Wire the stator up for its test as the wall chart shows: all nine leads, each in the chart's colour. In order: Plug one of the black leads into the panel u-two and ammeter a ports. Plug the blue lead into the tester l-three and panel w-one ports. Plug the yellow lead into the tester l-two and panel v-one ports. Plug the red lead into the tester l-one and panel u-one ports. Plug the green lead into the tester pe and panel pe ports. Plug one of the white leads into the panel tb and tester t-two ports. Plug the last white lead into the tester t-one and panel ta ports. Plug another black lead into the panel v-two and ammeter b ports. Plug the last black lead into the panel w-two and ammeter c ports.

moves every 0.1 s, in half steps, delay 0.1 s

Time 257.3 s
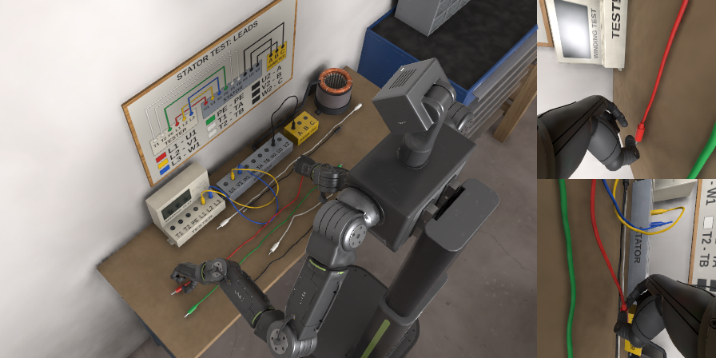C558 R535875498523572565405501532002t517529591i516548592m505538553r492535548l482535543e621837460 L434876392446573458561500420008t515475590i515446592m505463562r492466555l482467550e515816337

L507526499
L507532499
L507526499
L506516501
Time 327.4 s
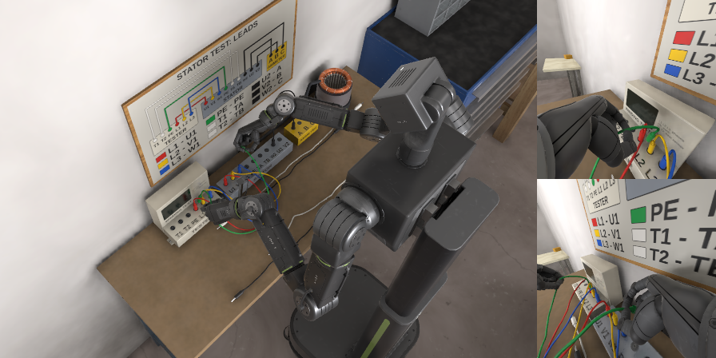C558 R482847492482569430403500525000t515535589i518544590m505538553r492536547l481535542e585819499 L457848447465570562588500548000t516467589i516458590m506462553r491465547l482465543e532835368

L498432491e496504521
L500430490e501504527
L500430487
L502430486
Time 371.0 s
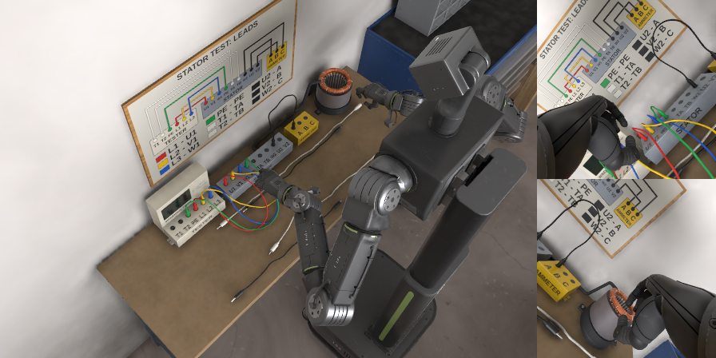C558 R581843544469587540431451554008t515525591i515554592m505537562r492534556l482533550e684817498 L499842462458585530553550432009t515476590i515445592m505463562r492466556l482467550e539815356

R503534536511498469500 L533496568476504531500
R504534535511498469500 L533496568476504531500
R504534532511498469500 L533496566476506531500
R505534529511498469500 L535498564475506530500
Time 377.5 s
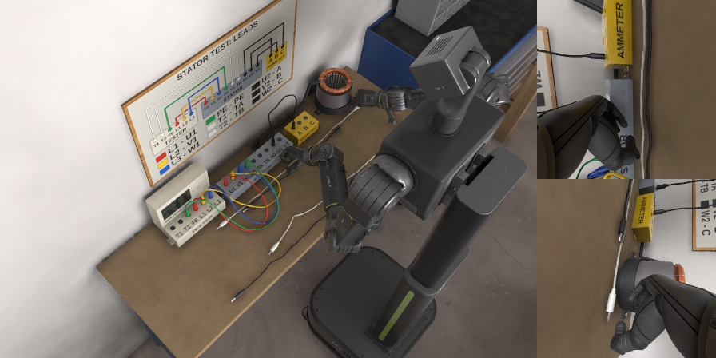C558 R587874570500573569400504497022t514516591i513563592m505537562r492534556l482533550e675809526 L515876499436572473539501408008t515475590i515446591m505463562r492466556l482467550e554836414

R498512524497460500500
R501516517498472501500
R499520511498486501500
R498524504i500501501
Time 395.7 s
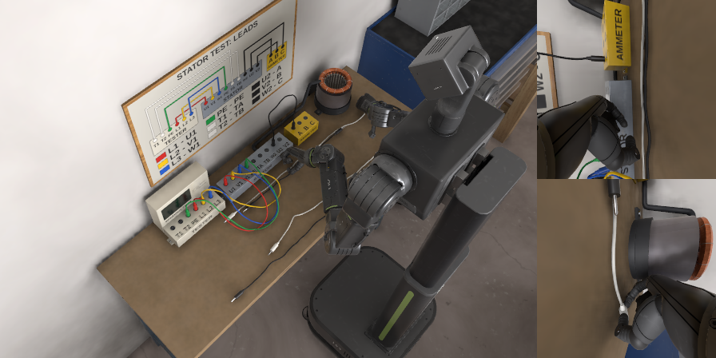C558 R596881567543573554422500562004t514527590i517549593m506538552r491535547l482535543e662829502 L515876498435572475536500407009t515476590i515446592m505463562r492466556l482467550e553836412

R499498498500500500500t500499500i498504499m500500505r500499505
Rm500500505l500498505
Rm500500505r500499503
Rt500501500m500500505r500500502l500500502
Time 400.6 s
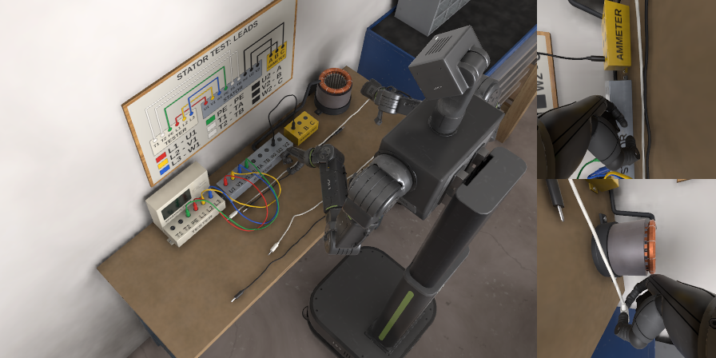C558 R596861569536576555421494561003t515528590i515548592m506538553r492536547l482535543e669825504 L515876498435572475536500407009t515476590i515446592m505463562r492466556l482467550e553836412

R510396513501494514500t503520488i504483488
R510394513501494514500t503522486i505481486
R510396513501496514500t503524483i505479483
R510396513501496514500
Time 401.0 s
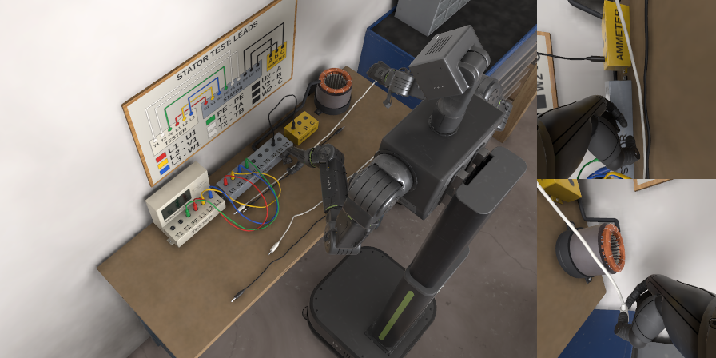C558 R598843572527579556420486558002t516528591i515548592m506538553r492536547l481535543e675819510 L515876498435572475536500407009t515476590i515446592m505463562r492466556l482467550e553836412

R511396514501496514500
R511398514499496516500
R508402514498494514500
R507408515497494515500t503521485i505481485
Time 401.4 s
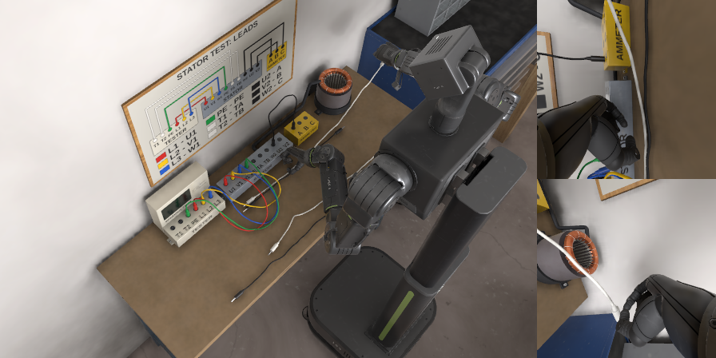C558 R599826574519581556420480556000t516532589i516544590m506538553r492536547l481535543e680812515 L515876498435572475536500407009t515476590i515446592m505463562r492466556l482467550e553836412

R506410518497494515500t503519487i504483487e513462533
R505420516498496514500i504482487
R502450509499498508500t503520485i505481485
R501478502t503521484i505481484
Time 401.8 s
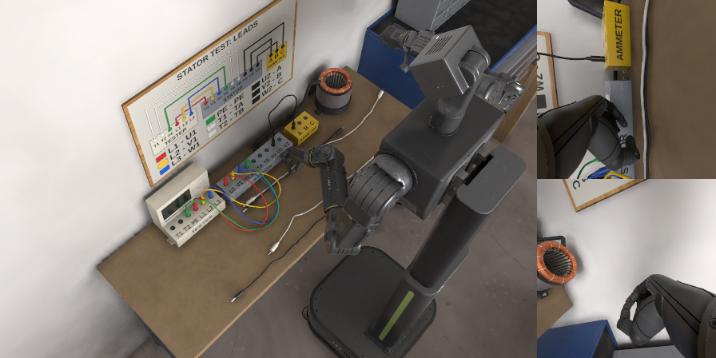C558 R600811578509583555420473554000t516535589i516542590m506538552r492536547l481535543e682806521 L515876498435572475536500407009t515476590i515446592m505463562r492466556l482467550e553836412

Rt503522484
Rt503520485i505483485m500500499r500500499l500500499
R500504497t502517487i504485487
R506538501502500493500t501510491i502491492m500500501r500499500l500499500
R512576506503500488500t500497498i500505498m500499506r500497503l500499503
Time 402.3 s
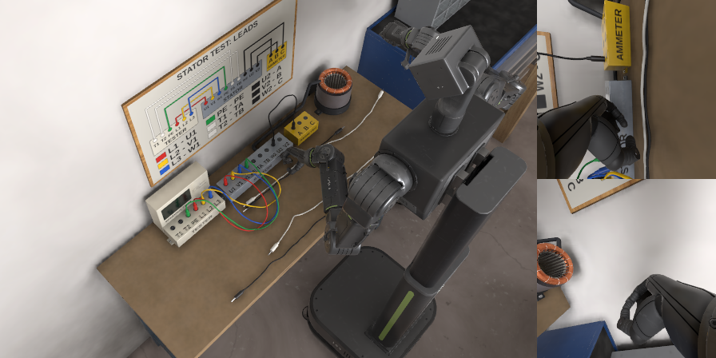C558 R600808578507584554420472554000t516535590i516541591m506538552r492536547l481535542e682805522 L515876498435572475536500407009t515476590i515446592m505463562r492466556l482467550e553836412

R517602509504500482500t499488500i499514501m499499510r500498507l501499505
R519610508504500482500t498487502i498515503r500499505l501498507
R519612508504500482500t499490502r500500503l501499505
R516612508504500482500t500496501i499504501m500500502r500500502l500499502
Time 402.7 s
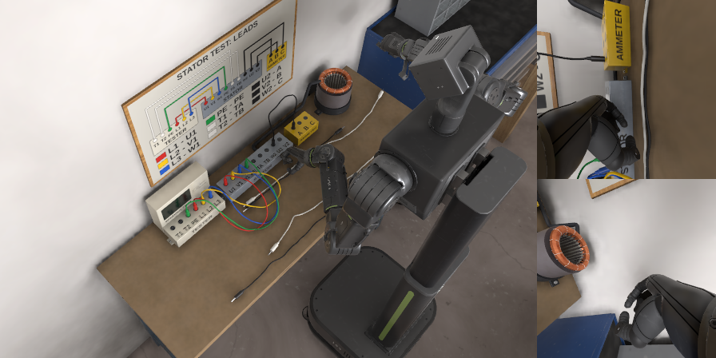C558 R603822580514582556418478553002t515529589i516550590m505537559r492534551l482534546e683809516 L515876498435572475536500407009t515476590i515446592m505463562r492466556l482467550e553836412

R513612507503498480500t501500500i499500500l500500501
R512612506504498479500t500501500i500499500r500500502
R510612503504498479500r500500502
R507612502501500479500i500499500
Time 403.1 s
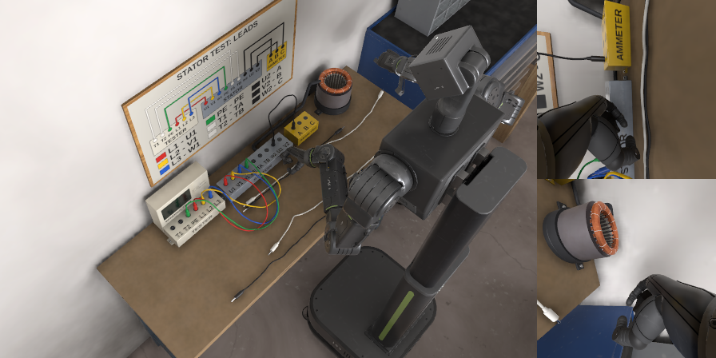C558 R606845583525578558416488552011t515523590i514556592m505537562r492534554l482533550e682814511 L515876498435572475536500407009t515476590i515446592m505463562r492466556l482467550e553836412

R506608501503500480500t500501500
R503604500502498483500
R503594498501498489500
R500580497
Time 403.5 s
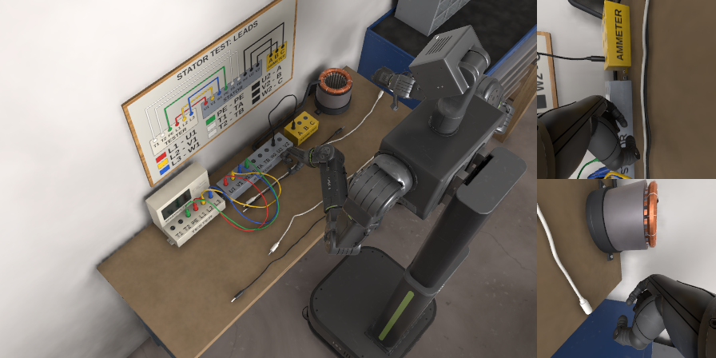C558 R608865584534573559415498552010t515524590i514556592m505537562r492534556l482533550e676820507 L515876498435572475536500407009t515476590i515446592m505463562r492466556l482467550e553836412

R500550497
hold
hold
hold
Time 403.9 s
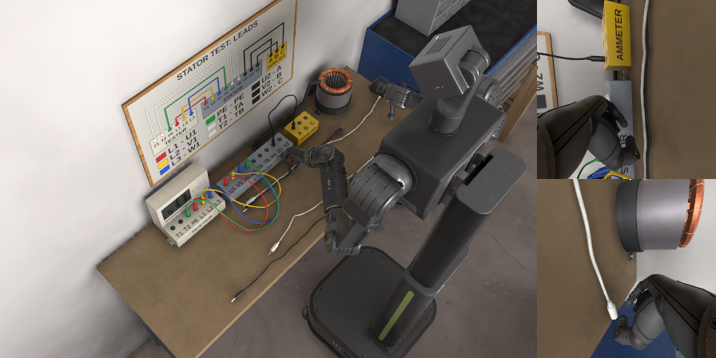C558 R608876584535572559414500552010t515524590i514556592m505537562r492534556l482533550e672824505 L515876498435572475536500407009t515476590i515446592m505463562r492466556l482467550e553836412

R500512497
R499526496t500501500e492506499
R499532496
R499528496
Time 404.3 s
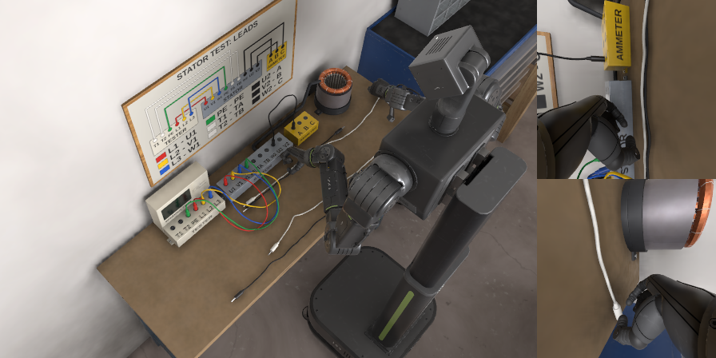C558 R608879583535573559414500552009t515524590i514556592m505537562r492534556l482533550e671824505 L515876498435572475536500407009t515476590i515446592m505463562r492466556l482467550e553836412

hold
R500506497
Rt500499500i500499499
Rt501502499i501496498m500500499r500500499l500500499
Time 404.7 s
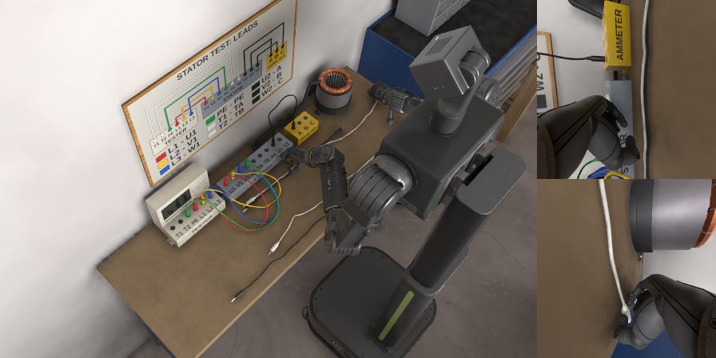C558 R608882583535572559414499552009t514525590i514556592m505537562r492534556l482533550e670825504 L515876498435572475536500407009t515476590i515446592m505463562r492466556l482467550e553836412

Rt501505498i501493497m500500497r500500497l500500498
R500500497t501510496i502489495l501500498
R500496497t502516493i503485492m500500497l501500498
R500494497t503520489i504482489m500500497r500500498l501501498
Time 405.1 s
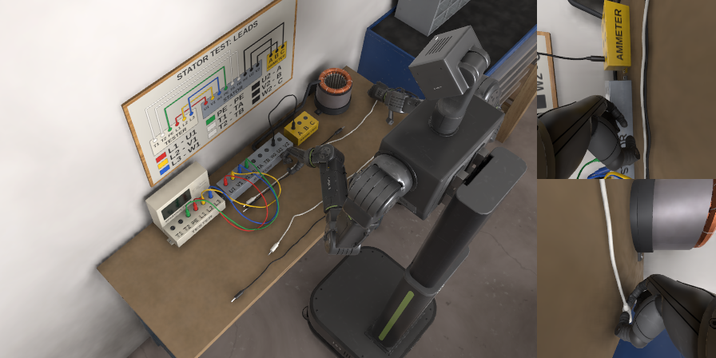C558 R608882583535573559414500552003t514528588i515550589m505536560r492534553l482533548e669825504 L515876498435572475536500407009t515476590i515446592m505463562r492466556l482467550e553837412

Rt503518490i504484490r500500498
R500492497t502514492i503486492m500500497r500500498l500500498
R500486497t501510495i502490495r500500498l500500498
R500478497t500508496i502491496m500500498r500500498
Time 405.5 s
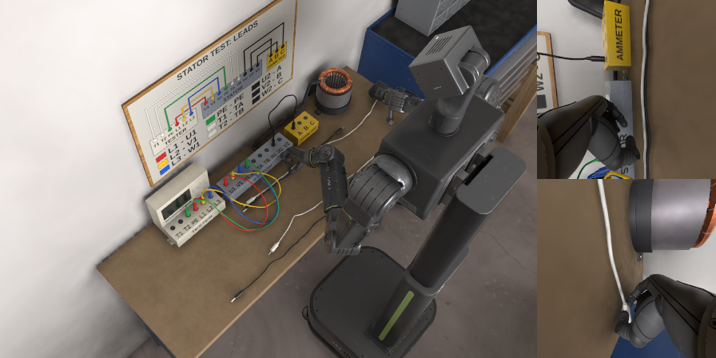C558 R608881583535573559414500552001t516530590i515550590m505537556r492534551l482534546e670825504 L515876498435572475536500407009t515476590i515446592m505463562r492466556l482467550e553837412

R498470494t500508495m500500498r500500498l500500498
R494466492m500500498r500501498
R494474492t500510495i501489495m500501498l500501499
hold
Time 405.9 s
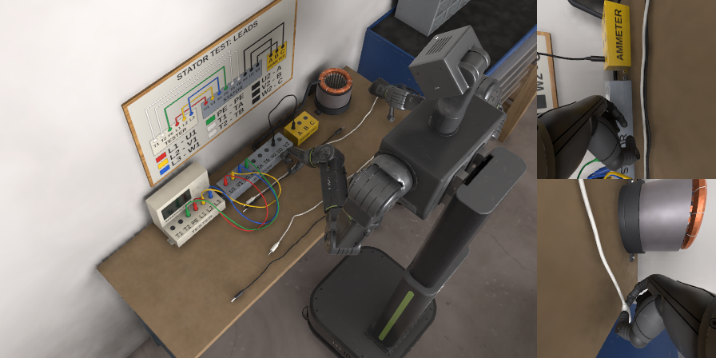C558 R607876583535573559414500552001t515530590i516550591m505537554r492534548l482534544e672824505 L515876498435572475536500407009t515476590i515446592m505463562r492466556l482467550e553837412

hold
Ri502489494r499501499l500501499
hold
hold
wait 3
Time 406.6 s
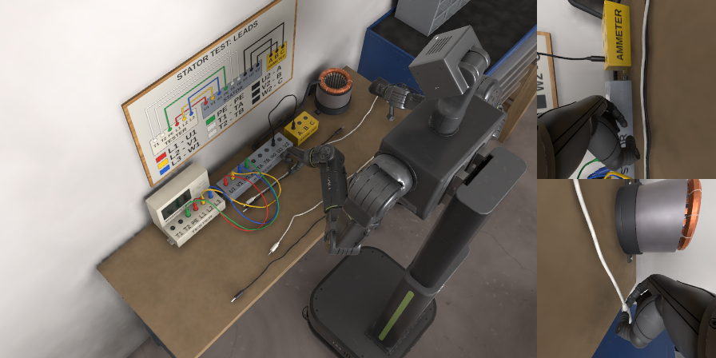C558 R607876582535573559414500552002t514529590i515550592m505538553r491535547l482535543e672823505 L515876498435572475536500407009t515476590i515446592m505463562r492466556l482467550e553837412

hold
hold
Rt501509495i502490494r500501500
hold
Ri502491494
Rt501509496
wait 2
R498508494
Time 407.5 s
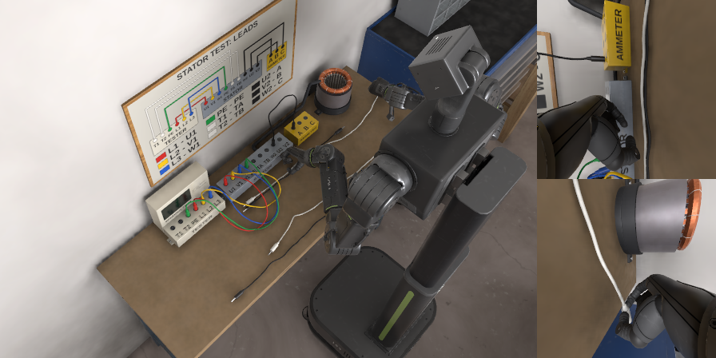C558 R607876582535573559414500552002t514529590i515550591m505538553r491536547l482535543e672823505 L515876498435572475536500407009t515476590i515446592m505463562r492466556l482467550e553837412

R495518491
R494526489
R494526489499500498500
R497518492
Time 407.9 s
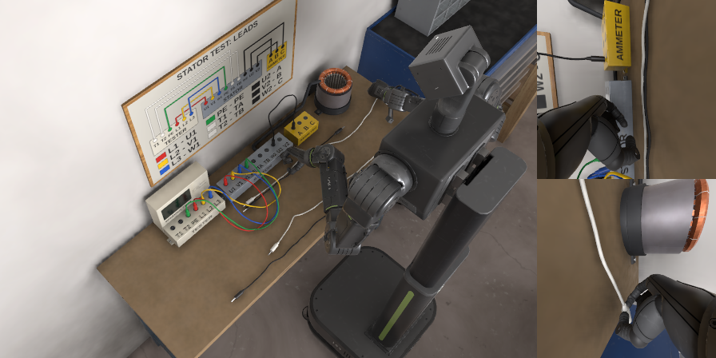C558 R607878582535573559414500552002t514529590i515550591m505538553r491536547l482535543e670825504 L515876498435572475536500407009t515476590i515446592m505463562r492466556l482467550e553837412

hold
hold
hold
R500496497t501507497i501493496
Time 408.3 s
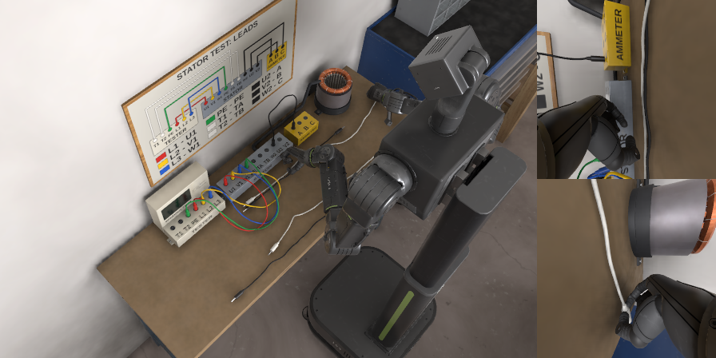C558 R606881581536573559414501552002t514529590i515550591m505538553r491536547l482535543e669826503 L515876498435572475536500407009t515476590i515446592m505463562r492466556l482467550e553837412

R500496497503500500500t500502499i500498499
Rt500499500i500501500
R500496497t500498500
R500490497t500498500i500502500
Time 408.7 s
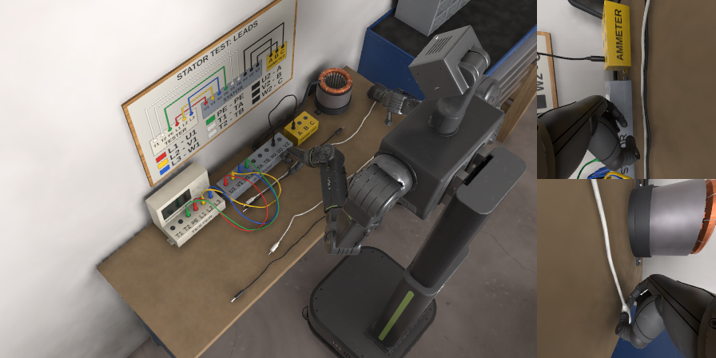C558 R606881581536572559414500552003t514528590i515550592m505538553r491536547l482535543e669826503 L515876498435572475536500407009t515476590i515446592m505463562r492466556l482467550e553837412

R500482497t500497500i500503500
R500474497
R500472497m500499504r500500503l500499501
R500478497m500500505r500498505l500498504
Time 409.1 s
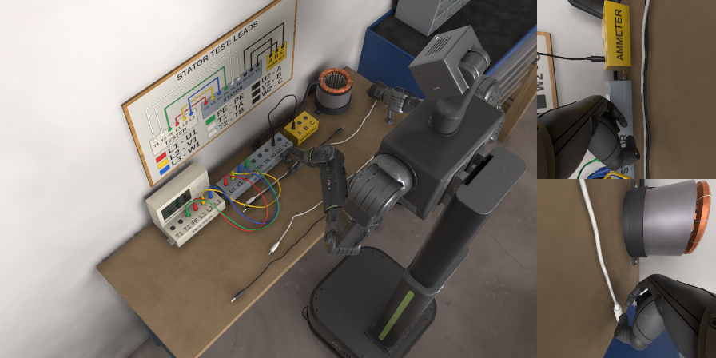C558 R606878581536572559414500552008t514526590i515553592m505538553r491536547l482535543e670825503 L515876498435572475536500407009t515476590i515446592m505463562r492466556l482467550e553837412

Rm500500505r500499503l500499503
Rm500500505r500498504l501499505
Rm500500504
Rm500500504r500499503l501499503
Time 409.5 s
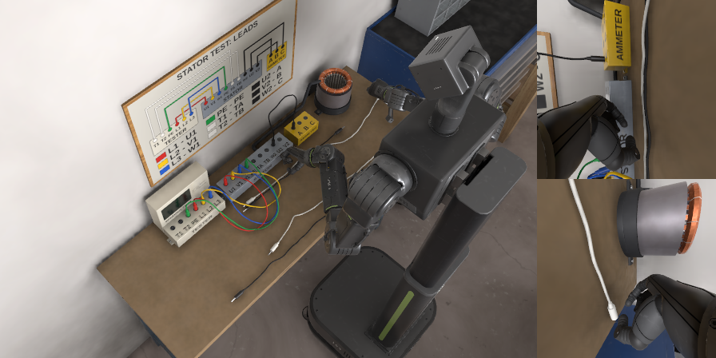C558 R606876581536572559414500552008t514525590i515554592m505537560r492534552l482533547e671824504 L515876498435572475536500407009t515476590i515446592m505463562r492466556l482467550e553837412

Rm500500502
R500500497r500500502l500500501
R501512502l500500501
R501526504
R500532503
